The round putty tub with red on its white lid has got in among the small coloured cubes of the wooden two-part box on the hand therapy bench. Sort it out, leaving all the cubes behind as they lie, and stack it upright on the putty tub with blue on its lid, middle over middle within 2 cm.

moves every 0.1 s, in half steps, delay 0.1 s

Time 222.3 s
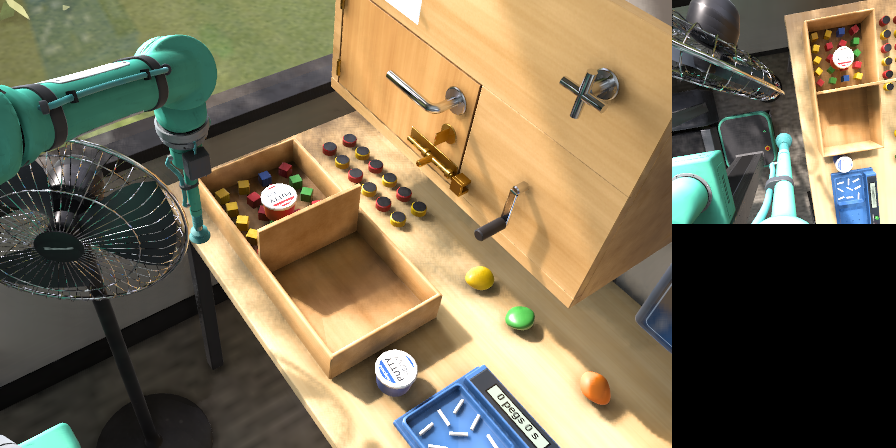C548 R455701419500600500583500556040e411602336

hold
R506506515504500499500
R514518542509500495500
R521530567518500491500
R527538584525500486500
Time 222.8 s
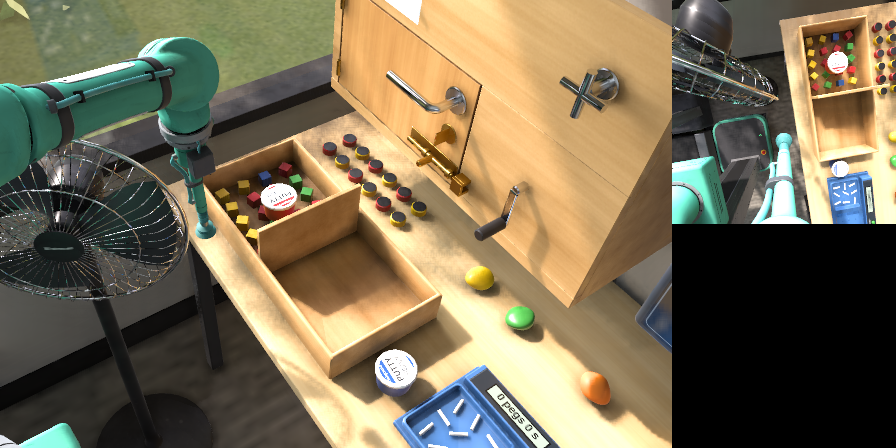C548 R458705428503600507583493556040e413604340

R529540589530500484500
R527540590535500485500
R529538588537500484500
R529538588534500483500
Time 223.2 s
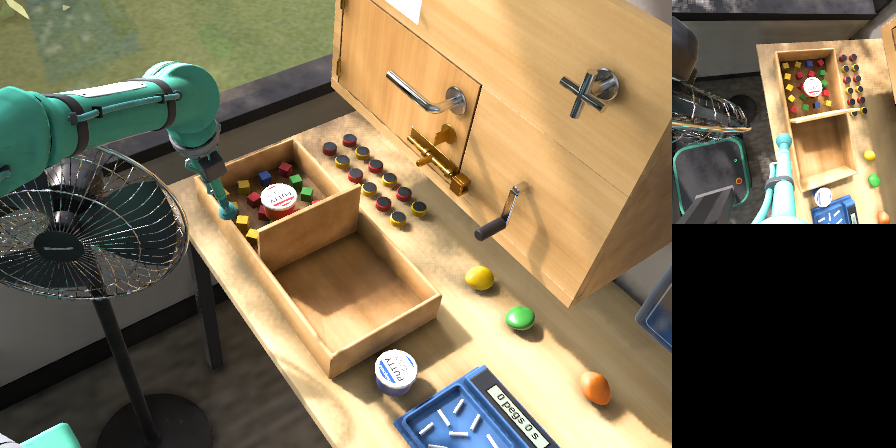C548 R465715450515593532580469551040e414607345

R529540589526500488500
R531542593
R527538584500500500500
R520530565493500505500
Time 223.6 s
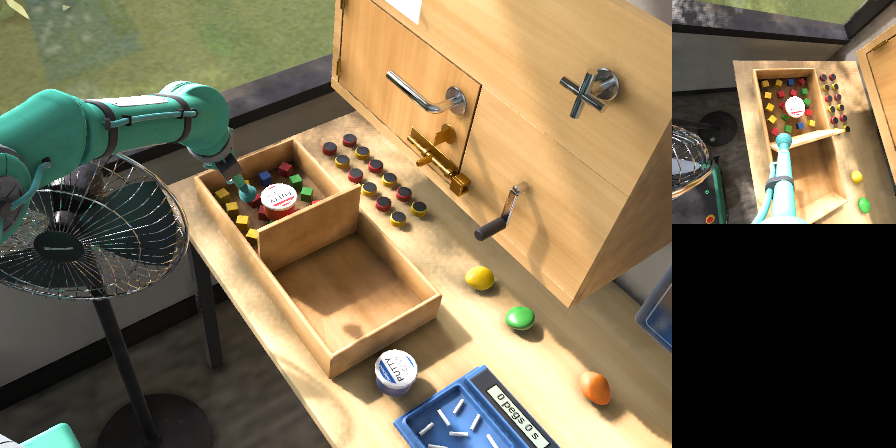C548 R470724467518591537580465549040e420613359

R517522551489500506500
R517522545486500507500
R514522544486500507500
R514522542486500507500
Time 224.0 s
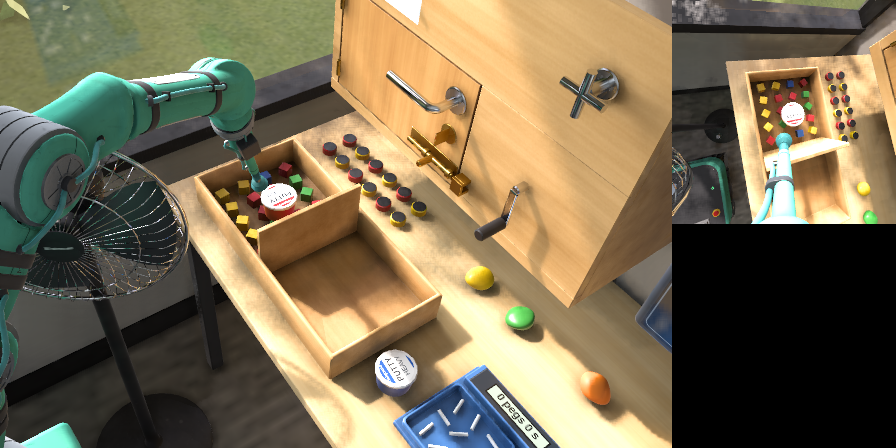C548 R474730479511596525582476553040e427623375

R513520540486500507500
R512520538486500507500
R510518533487500505500
R508516527491500504500
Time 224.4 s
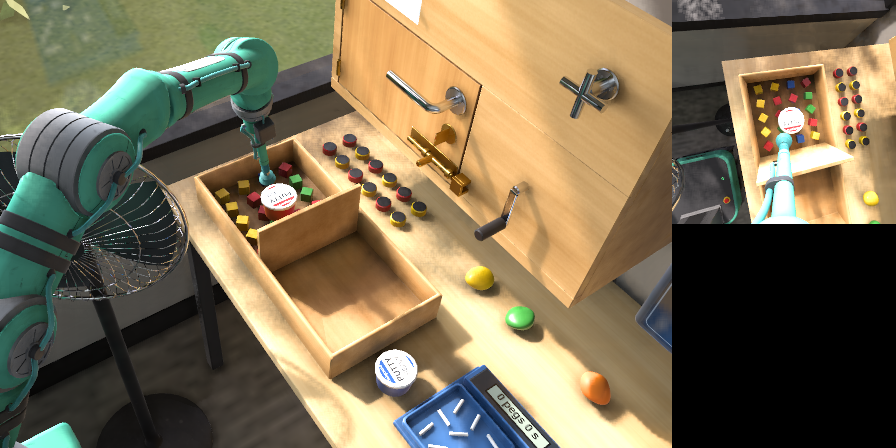C548 R477734487507599515583486555040e433636390

R507514523493500505500
R508516521493498503500
R508516521493500503500
R506514521493500503500
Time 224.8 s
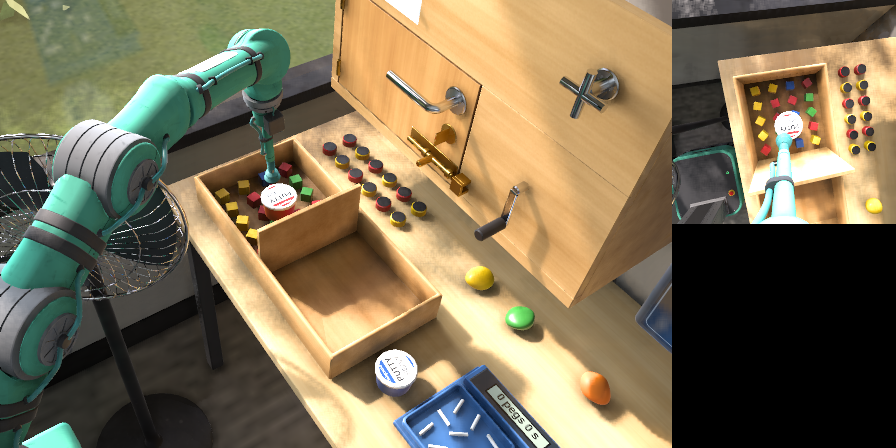C548 R479738492504600508583492556040e437647398

R505516519493500505500
R504518516493500505500
R505520513493500503500e513574529
R504520511494500502500e511580530
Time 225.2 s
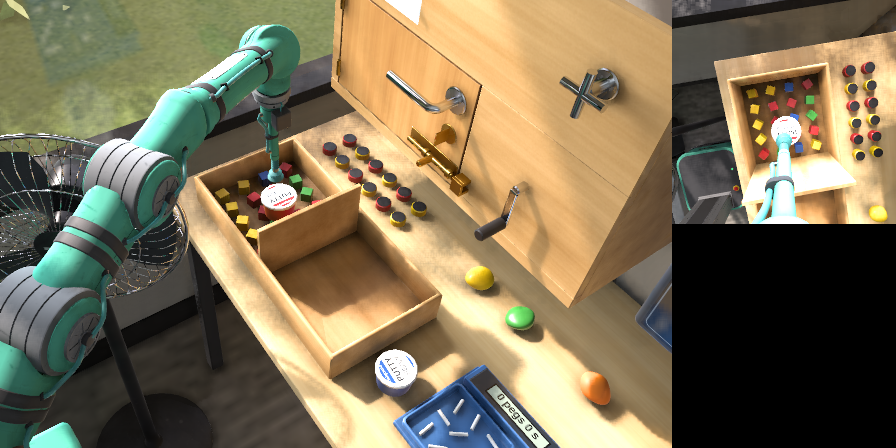C548 R480743496501600501583499556040e440663406

R503516507496500501500e510566522
R501504502498500501500e504532511
Re501508504
hold
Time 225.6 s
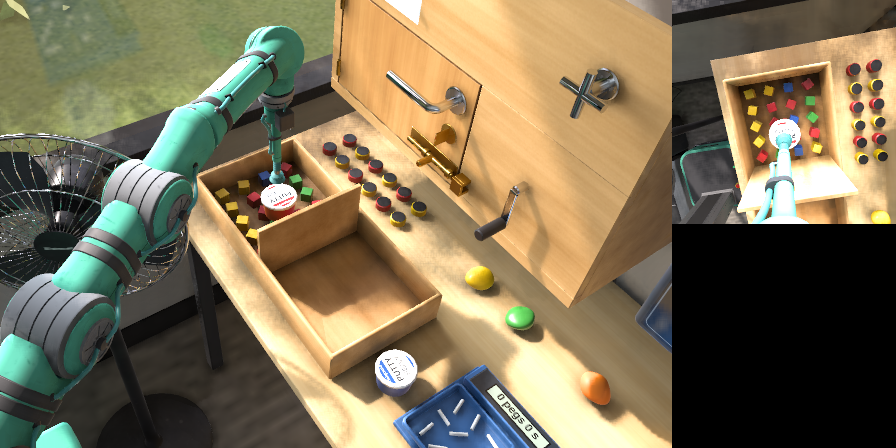C548 R480744497500600500583500556040e441672409

hold
R499498498
R499500498500500500460
R502514499
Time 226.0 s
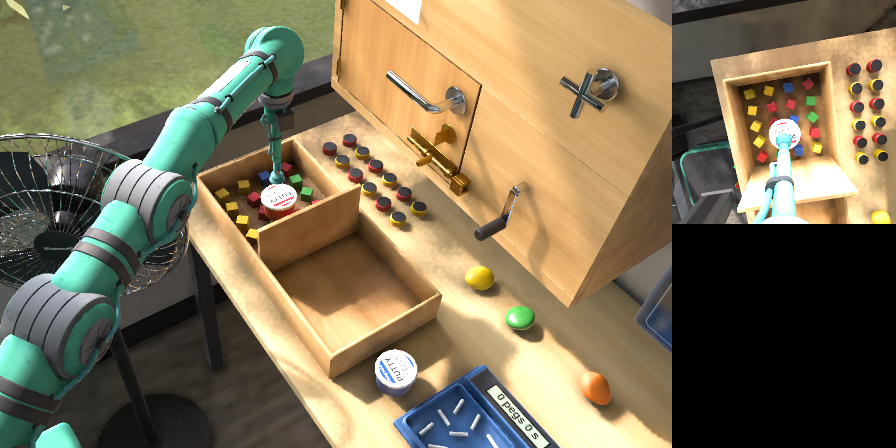C548 R480745497500600500583500556040e441672409

R506532498
R506546498
R504548499502500499500
R502542499
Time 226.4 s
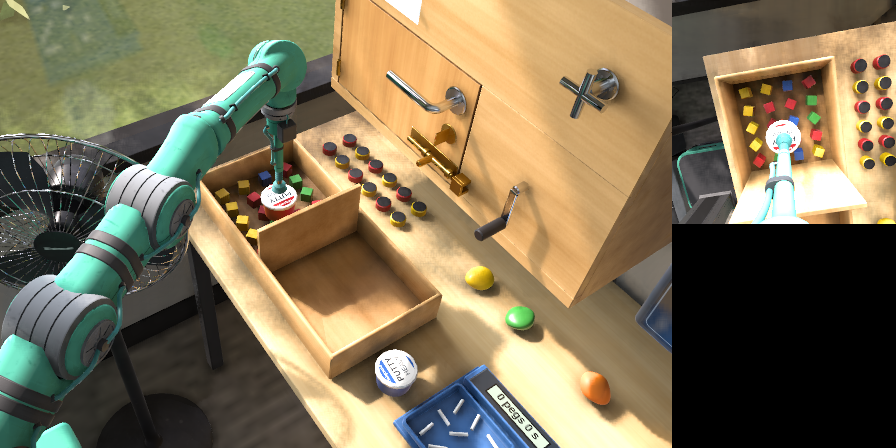C548 R481755497500600500583500556000e442675409

R500526500
R499516498
hold
hold
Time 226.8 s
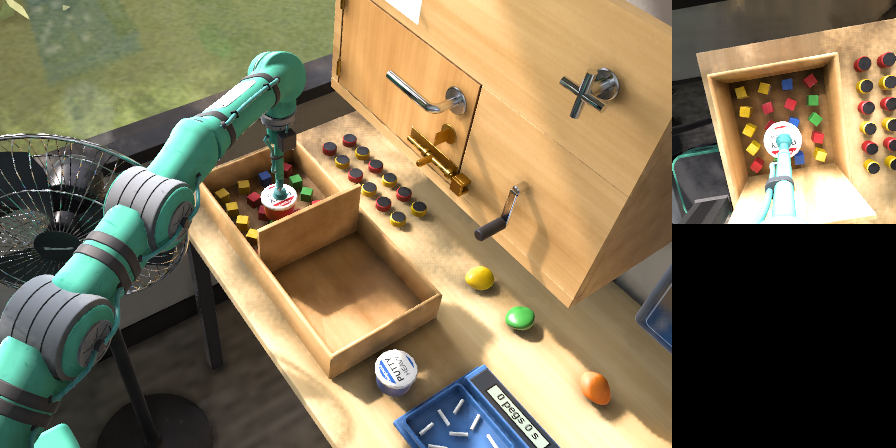C548 R481756497500600501583499556000e442675409

R499496498
R501476497
R504440494
R507414489
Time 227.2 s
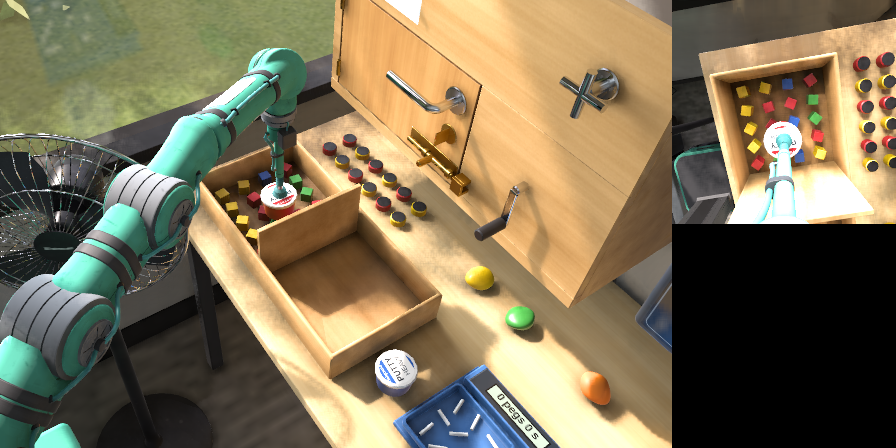C548 R482748496500600501583499556000e442672408

R509402479
R517404470
R525406459
R527422447
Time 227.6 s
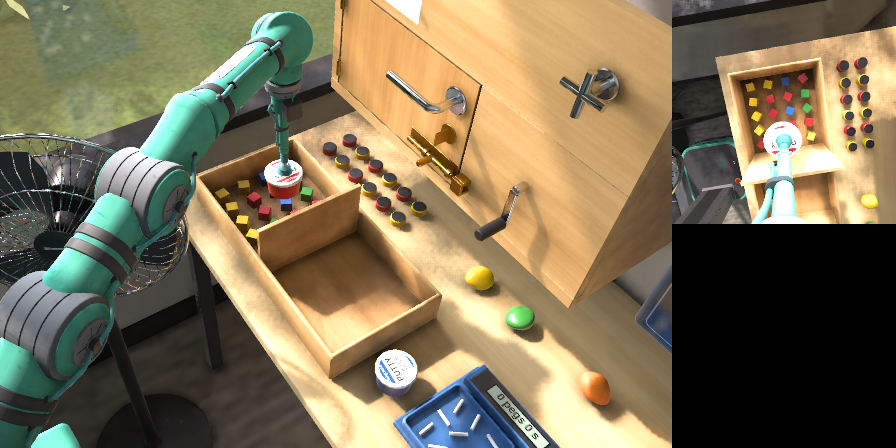C548 R487727488500600501583499556000e443659403

R533444439
R536466435
R539480432
R544490424
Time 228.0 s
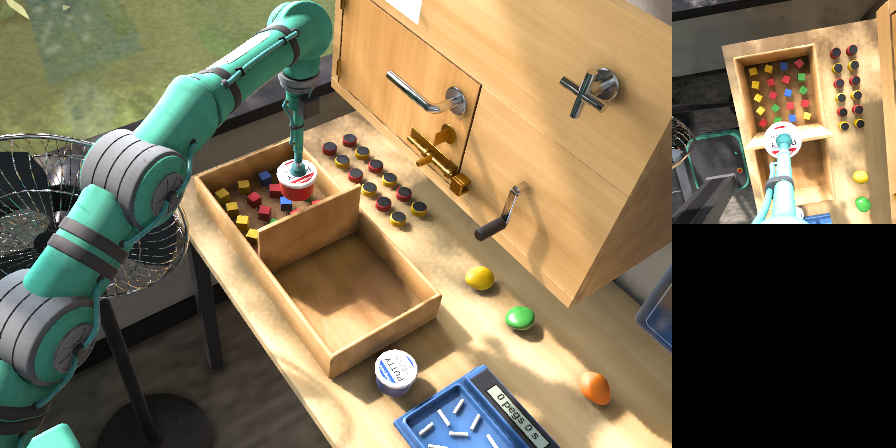C548 R494721475500600501583499556000e445643392

R549502413
R553510408
R551516408
R551522413
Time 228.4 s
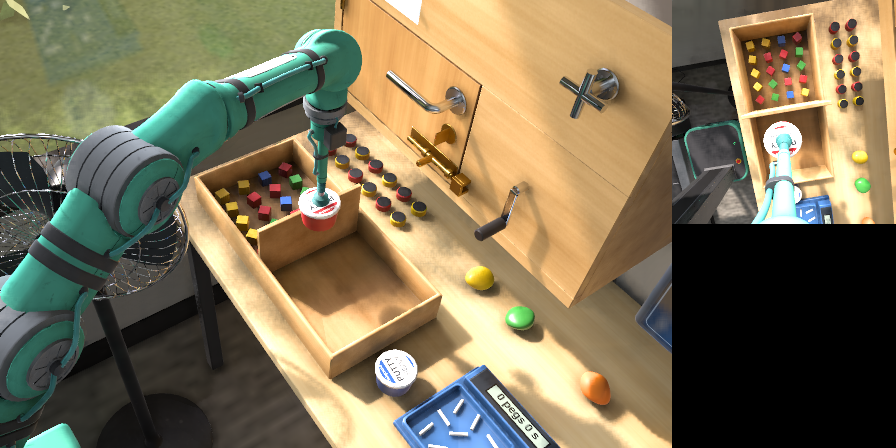C548 R505723455500600501583499556000e447633379

R551528413
R551532413
R549534415
R549536415
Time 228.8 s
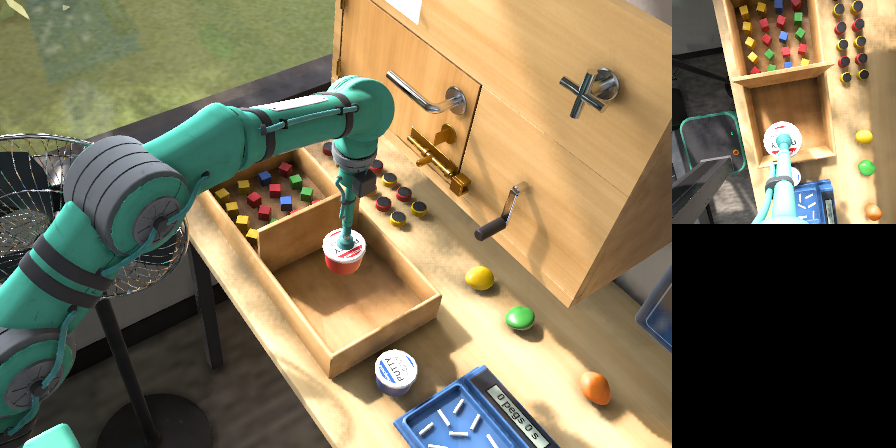C548 R517730435500600501583500556000e451629369

R549536415
R546532419
R542530429
R531524446
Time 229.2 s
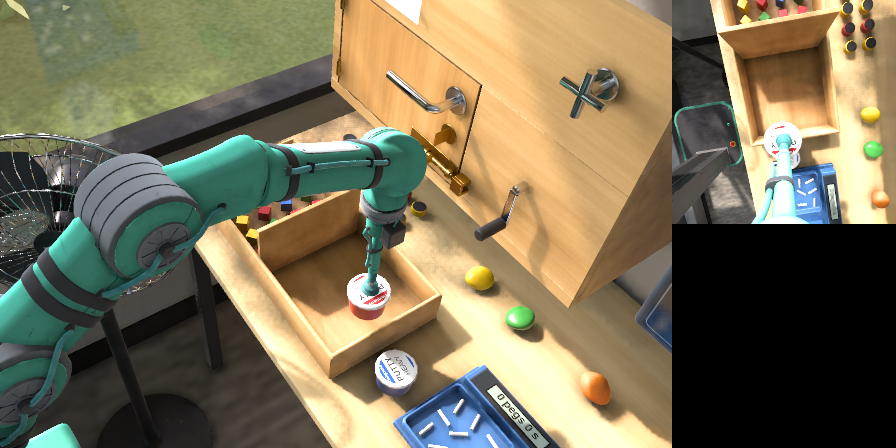C548 R528738416500600501583500556000e456628362

R521514464
R511504483
hold
hold
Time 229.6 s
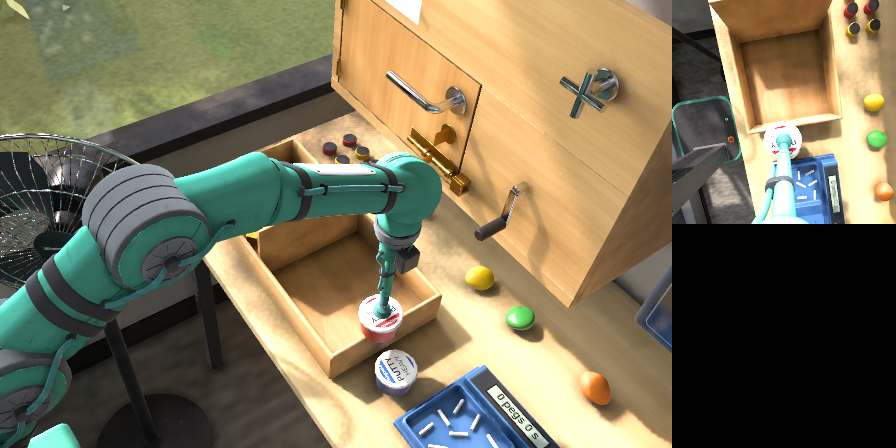C548 R530740412500600501583500556000e457628360

hold
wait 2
R500498504
hold
hold
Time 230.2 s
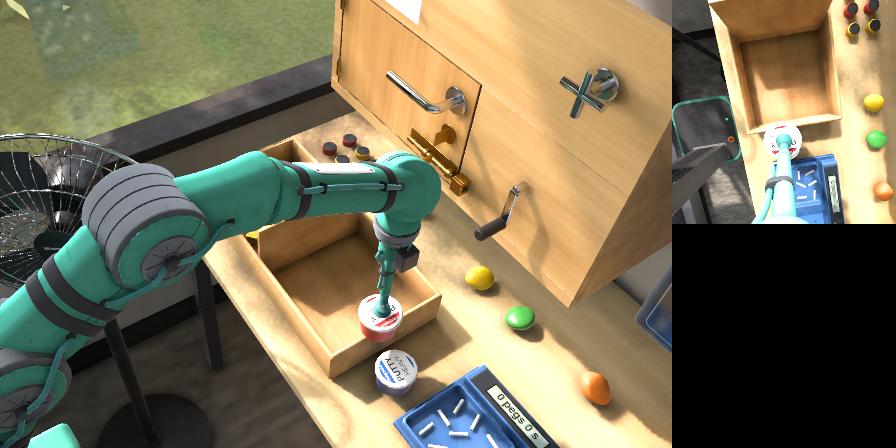C548 R530739413500600500583500556000e457629360

hold
R511504485
R523510466
R534522453
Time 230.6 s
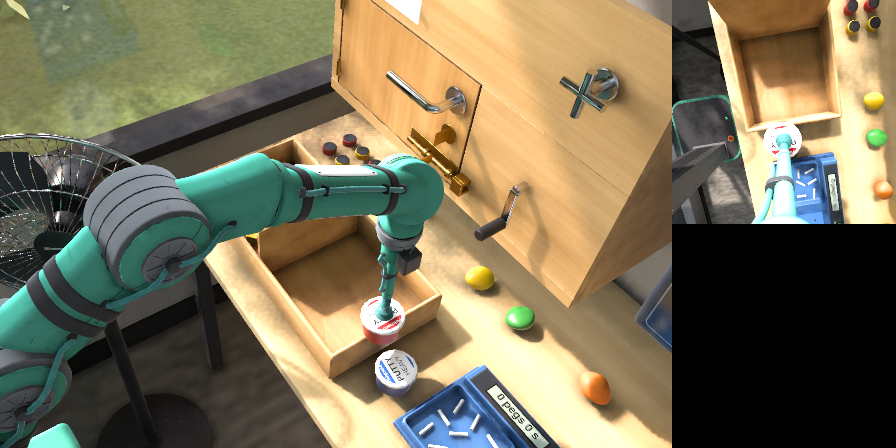C548 R533741409500600500583500556000e459629359

R537532450
R528546462
R516552479
R505542492
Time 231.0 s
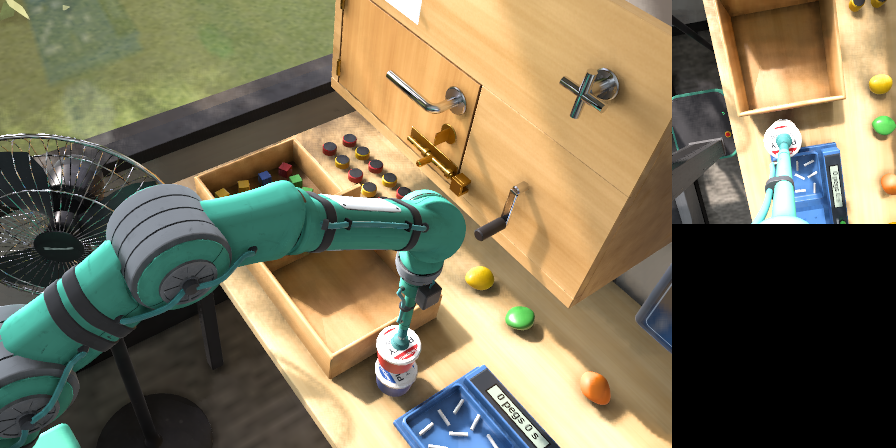C548 R539750401500600501583500556000e464633357

R501528497
Re500516500
R498506501
hold
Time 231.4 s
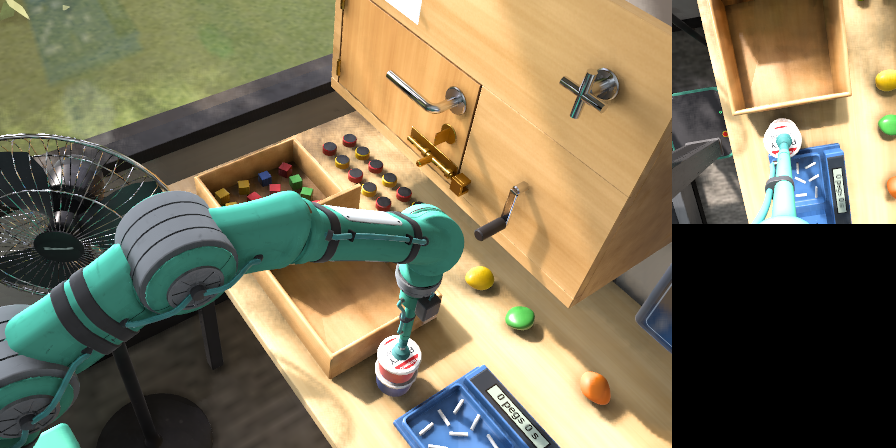C548 R539753400500600500583499556000e464635357

hold
R498506501498500501530
hold
hold
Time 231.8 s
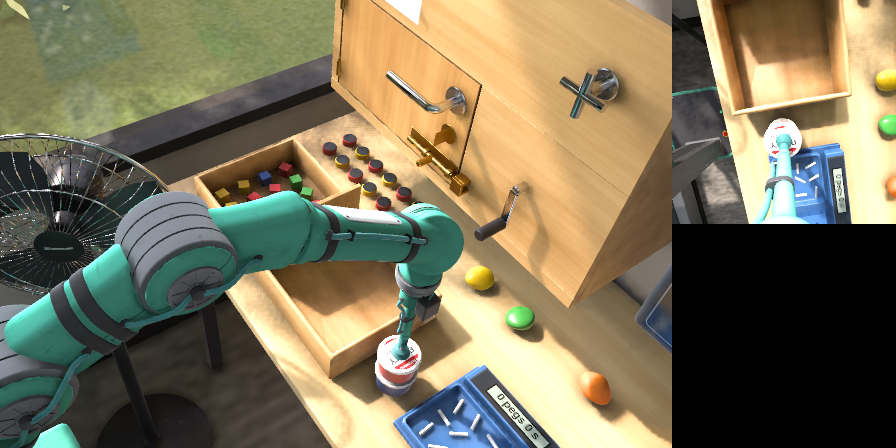C548 R539753400500600500583500556000e465635357

R498506501
hold
hold
R498496501
R498494501
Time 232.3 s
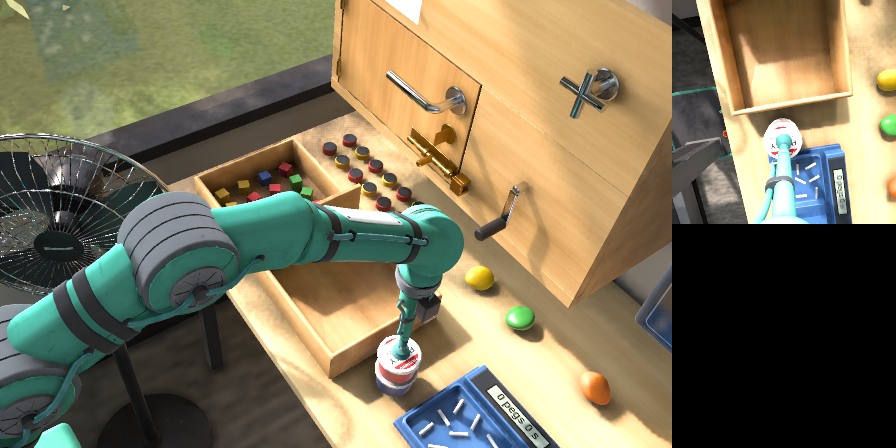C548 R539754400500600500583500556040e465635357

R498484501
R498468501
R498454501504500494500
R497444499511500483500
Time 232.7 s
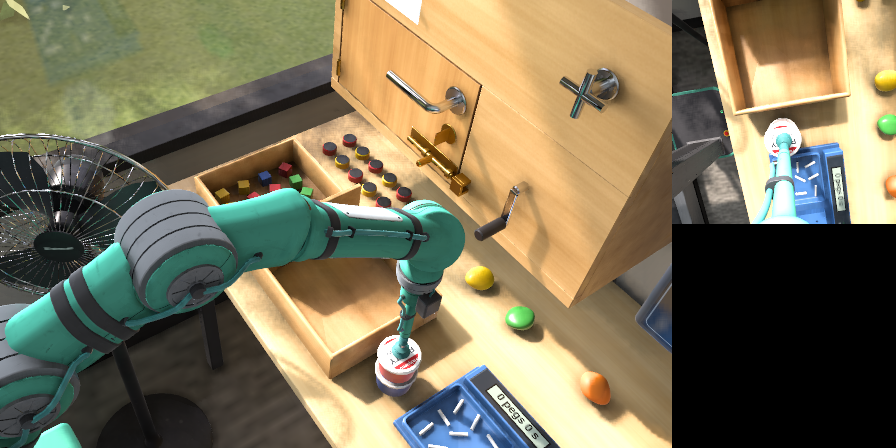C548 R539748401502600501583498556040e462632355

R497440497514500475500
R492444496515500473500
R490450497515500473500
R490452495515500473500
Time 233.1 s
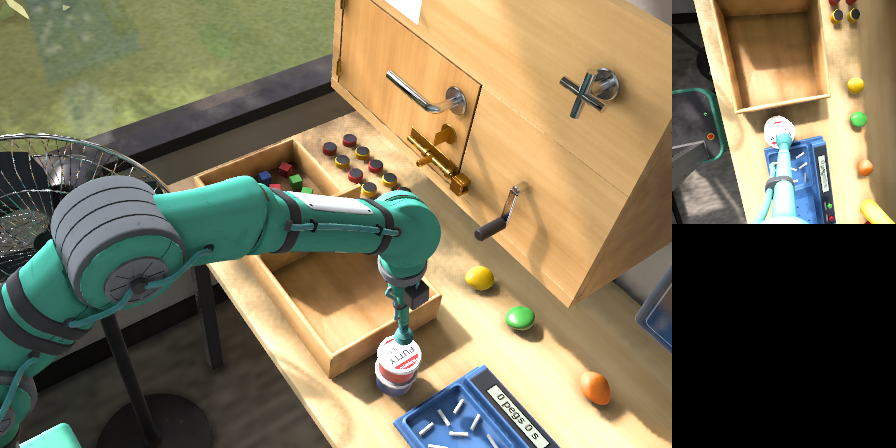C548 R538738400519598511581478555040e447619347

R489452493515500473500
R489450493515500473500
R487452494514500475500
R488456496512500481500
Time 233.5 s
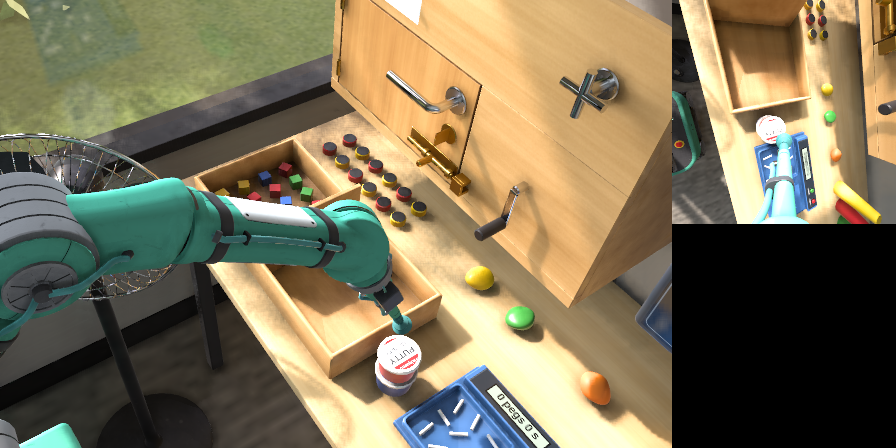C548 R536727399539589523574455551040e432612338

R492468496506500487500
R497486499502500495500
R498498501
R498500501500500500500
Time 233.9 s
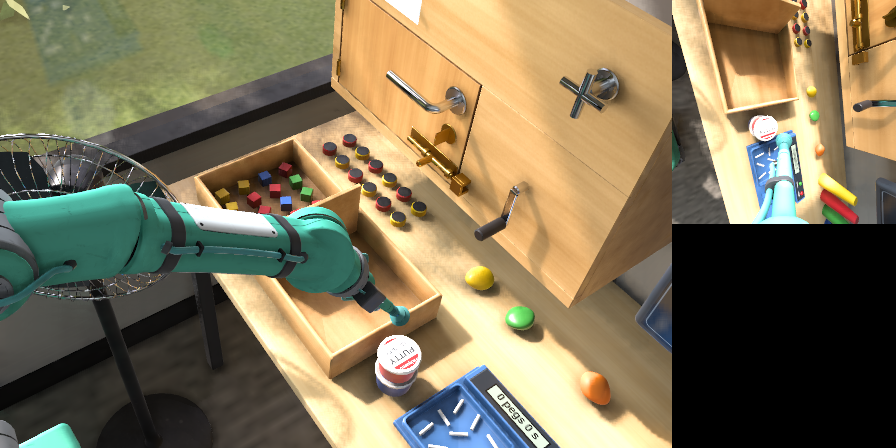C548 R535722398546585527570447548040e427611335

hold
hold
R500498500
hold
